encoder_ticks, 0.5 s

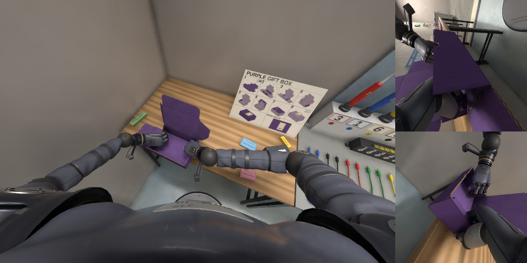R joints 42 21 -96 101 4 -51 26, 398 53 29, 36 -12 -93, 34 94 0, 3, tips 17 38 123, 23 56 124, 4 57 123, -13 57 120, -27 57 109. L joints 8 49 -39 84 117 -35 -150, 480 241 19, 72 -20 -67, 27 96 0, 0, tips 13 -37 123, 17 -50 125, 4 -49 124, -13 -47 122, -28 -49 110. Torso joints 827. Base. Head 5 59. Camera 117 7 723, 52 4 -86, 9 -100 0
2527,2290,958,3194,2095,1467,2346,3,17,38,123,23,56,124,4,57,123,-13,57,120,-27,57,109,2139,2602,1607,3003,3374,1648,339,0,13,-37,123,17,-50,125,4,-49,124,-13,-47,122,-28,-49,110,827,0,0,2048,2105,2717

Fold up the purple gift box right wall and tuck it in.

2564,2310,942,3175,2150,1537,2297,0,21,75,102,20,39,116,4,49,120,-12,55,119,-27,57,109,2126,2595,1616,3004,3379,1653,320,0,18,-59,114,19,-36,119,4,-45,122,-13,-48,122,-28,-49,110,827,0,0,2048,2105,2717
